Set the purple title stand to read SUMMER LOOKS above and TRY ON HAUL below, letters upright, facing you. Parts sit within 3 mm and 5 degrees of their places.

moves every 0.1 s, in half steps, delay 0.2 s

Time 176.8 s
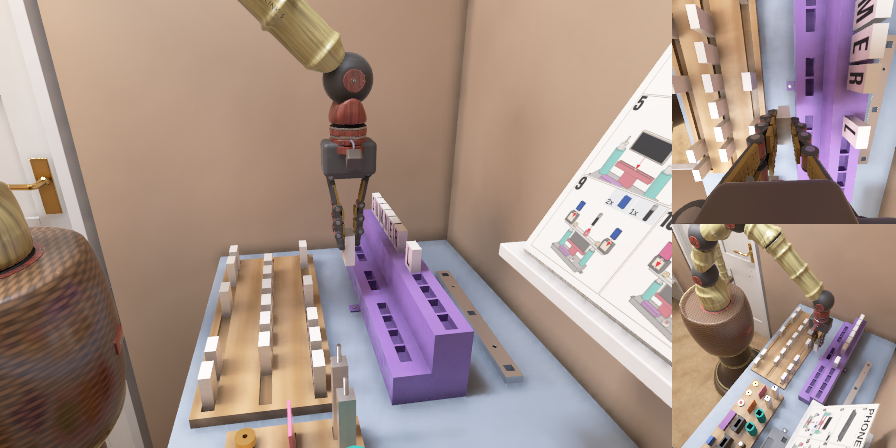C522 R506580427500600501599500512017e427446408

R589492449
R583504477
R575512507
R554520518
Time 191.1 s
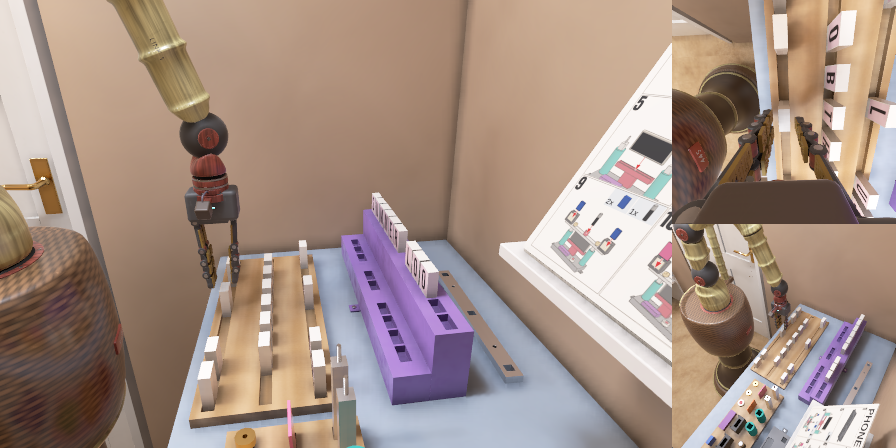C522 R442602434500600500599500512031e403438416

hold
hold
R502502496
hold
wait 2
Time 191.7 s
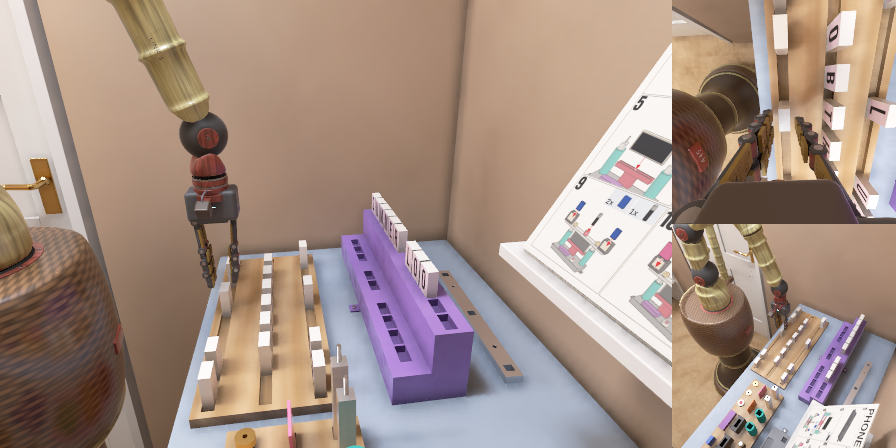C522 R442602434500600500599500512031e403438416

R498520499
R498538499
R498548499
R498540499501500498481
R498526499
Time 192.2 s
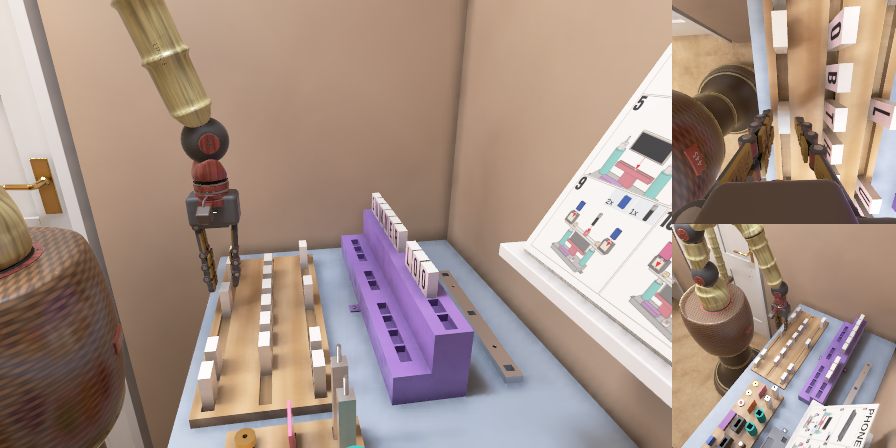C522 R442606434500600500599500512031e406441417

R496514498
R498506499
hold
hold
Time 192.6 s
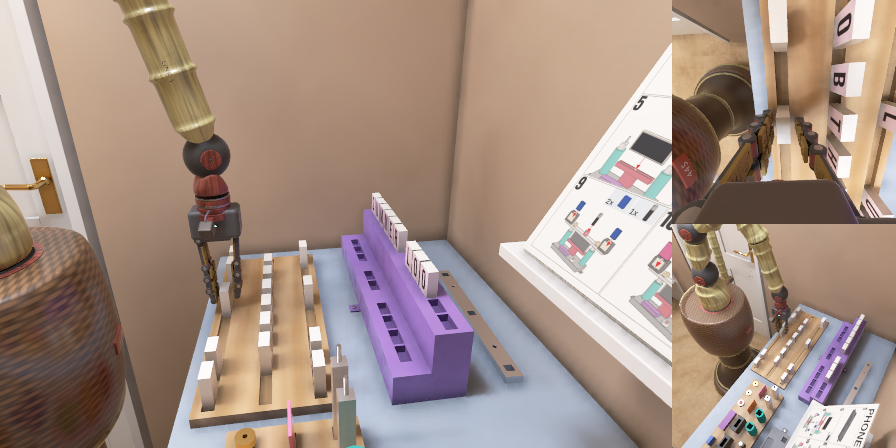C522 R442611435500600500599500512031e410444419

hold
hold
hold
hold
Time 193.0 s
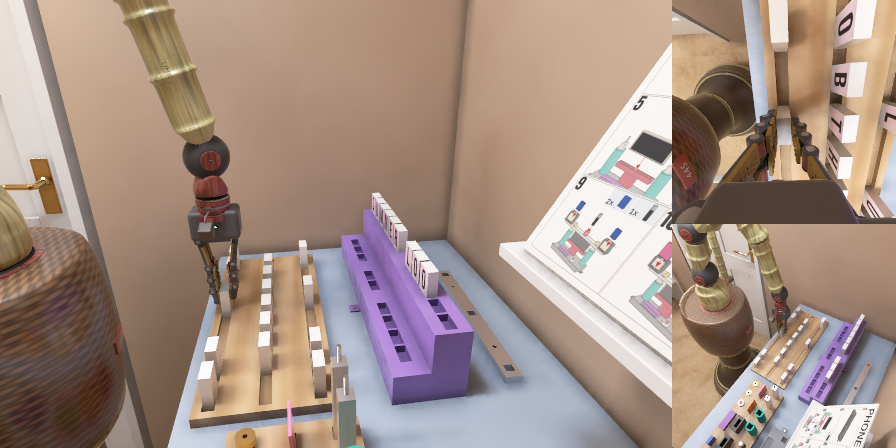C522 R442612435500600500599500512017e410445419

R499476497
R504450496
R521428486
R540428473
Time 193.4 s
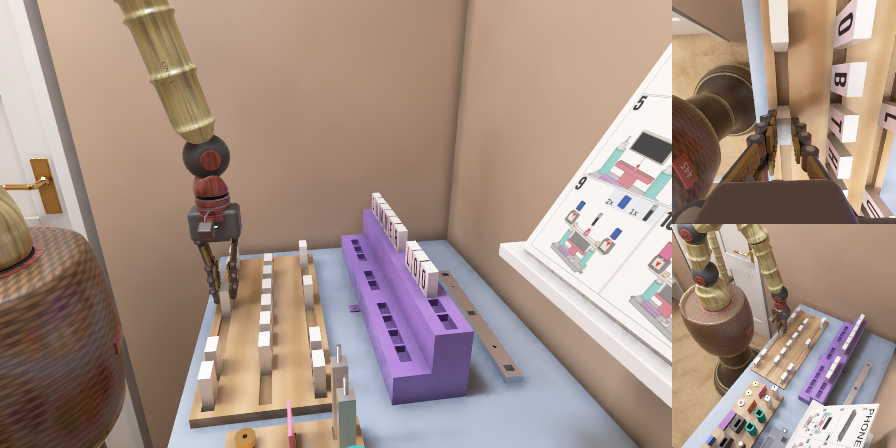C522 R442611435500600500599500512017e409444419

R566436459
R583450450
R598464444
R600472441
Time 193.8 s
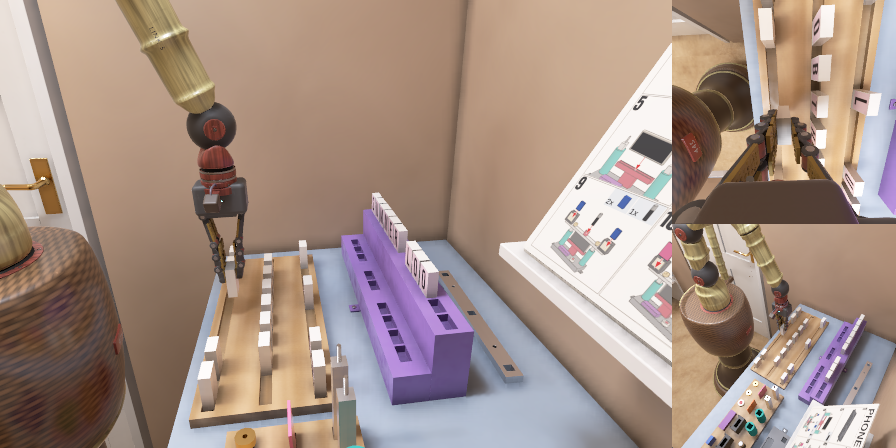C522 R449596430500600501599500512017e403436411

R600476439
R600476439
R600478439
R602478440
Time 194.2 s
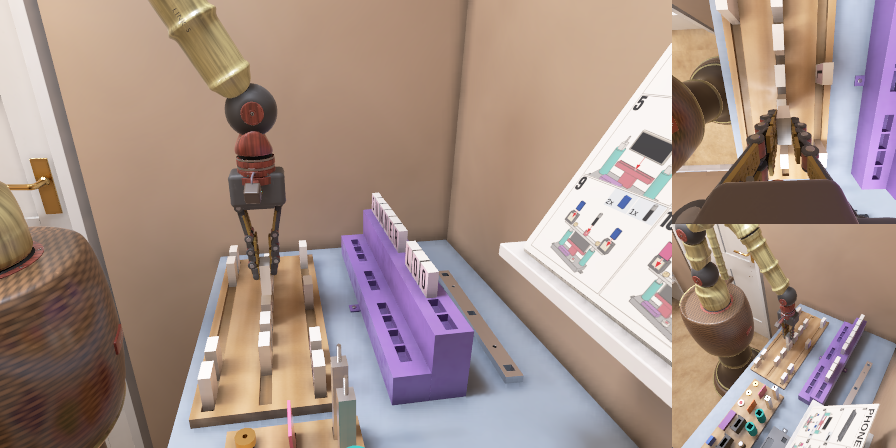C522 R467590420499600501599500512017e409436405

R600478441
R601476441
R599478442
R600478443
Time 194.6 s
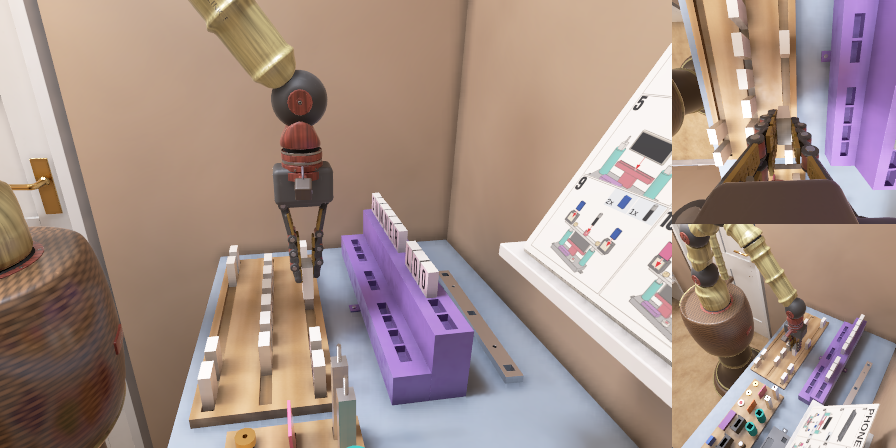C522 R489585407500600501599500512017e418440400

R602478444
R605478448
R605482457
R603488469
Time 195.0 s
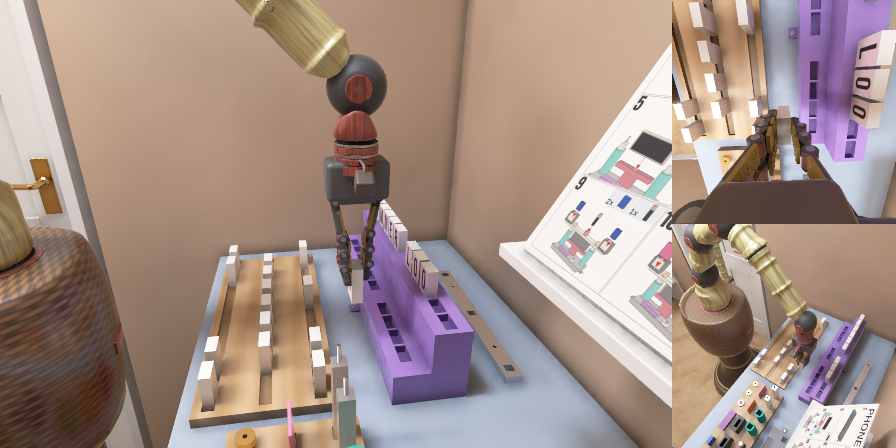C522 R510580395499600500599501512017e429445395

R596498492
R584510511
R560520519
R536524518
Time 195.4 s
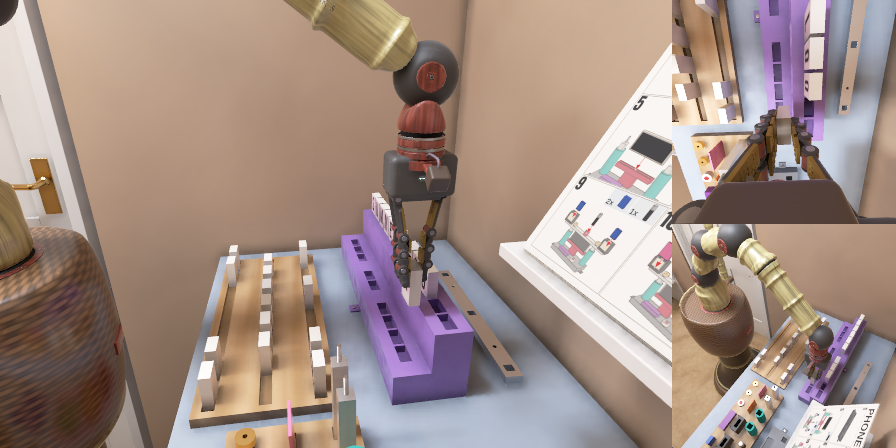C522 R528577389499600500599501512017e441455392

R512516511
R502506505
hold
hold
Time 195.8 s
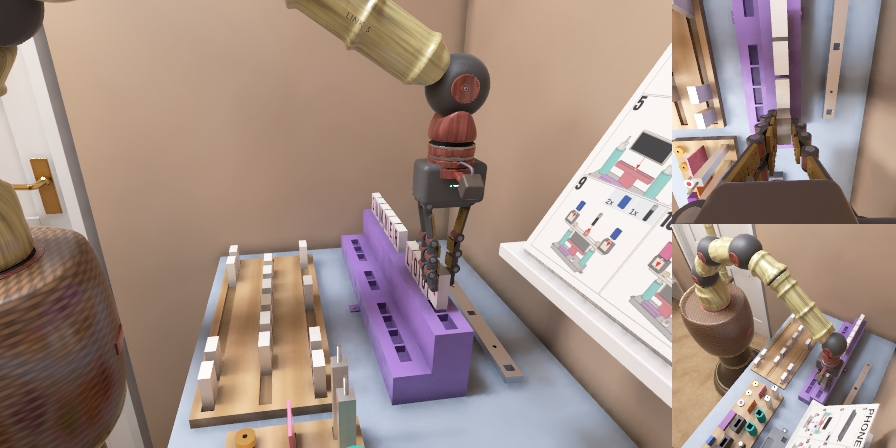C522 R540581392500600500599500512017e448463393

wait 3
R497500501
hold
hold
R496504500
R496508500
R497510501
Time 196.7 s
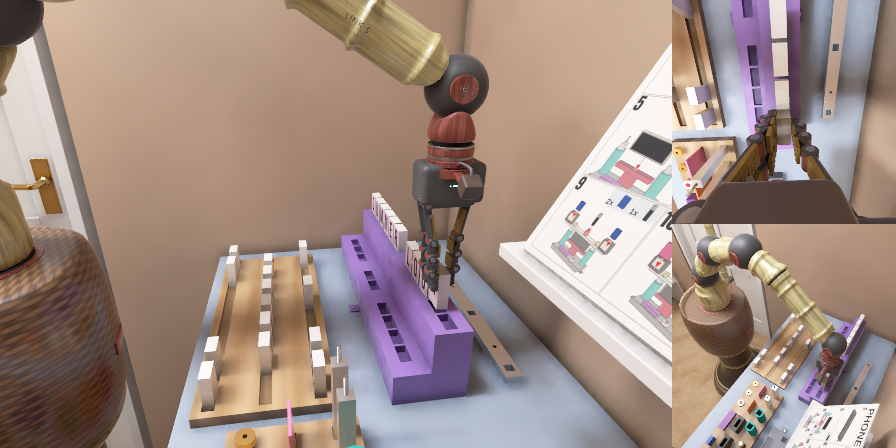C522 R540581392500600500599500512017e447463393

R497512501
R497514501
R497516501
R497514501
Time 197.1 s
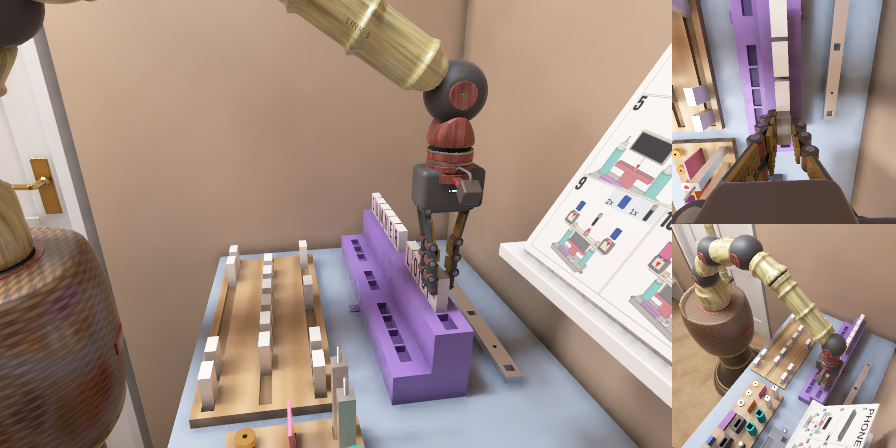C522 R540583392500600500599500512017e448464393

R497514501
hold
hold
hold
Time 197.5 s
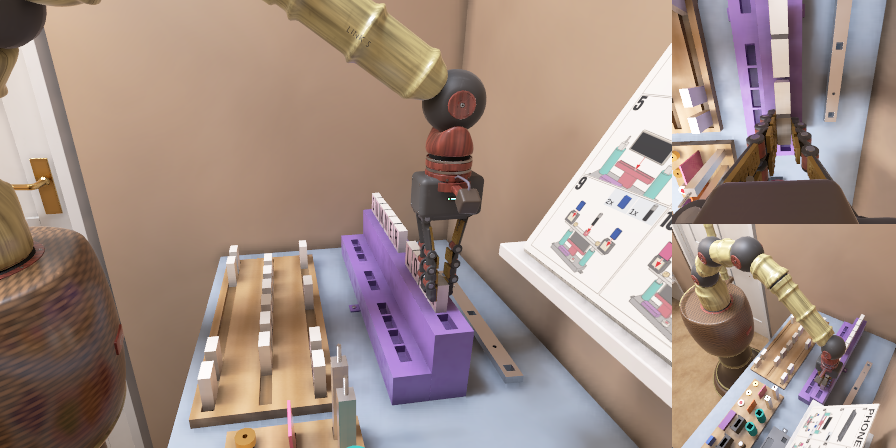C522 R540586392500600500599500512017e449465393

R498502499500500500510
R498502499500500500508
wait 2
R497502501
R497500501
hold
